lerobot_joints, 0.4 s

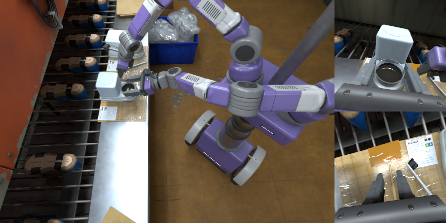R joints 67 34 18 95 124 -21 40, 355 -622 60, 24 -29 -93, -77 -64 0, 30. L joints -38 95 39 66 22 -43 111, 415 -479 133, 63 -71 -31, -75 -66 0, 63. Torso joints 281. Camera 669 -14 838, -35 -31 -88, -67 74 1
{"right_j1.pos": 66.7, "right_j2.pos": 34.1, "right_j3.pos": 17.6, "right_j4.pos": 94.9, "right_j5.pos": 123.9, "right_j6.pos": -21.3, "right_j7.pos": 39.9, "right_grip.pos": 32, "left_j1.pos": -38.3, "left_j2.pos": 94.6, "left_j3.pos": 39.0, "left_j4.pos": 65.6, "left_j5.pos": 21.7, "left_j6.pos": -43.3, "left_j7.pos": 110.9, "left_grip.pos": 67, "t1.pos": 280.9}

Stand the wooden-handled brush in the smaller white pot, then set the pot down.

{"right_j1.pos": 63.8, "right_j2.pos": 38.5, "right_j3.pos": 12.6, "right_j4.pos": 93.7, "right_j5.pos": 119.7, "right_j6.pos": -17.2, "right_j7.pos": 44.8, "right_grip.pos": 32, "left_j1.pos": -35.5, "left_j2.pos": 89.7, "left_j3.pos": 37.8, "left_j4.pos": 70.0, "left_j5.pos": 21.8, "left_j6.pos": -42.0, "left_j7.pos": 112.1, "left_grip.pos": 57, "t1.pos": 282.1}
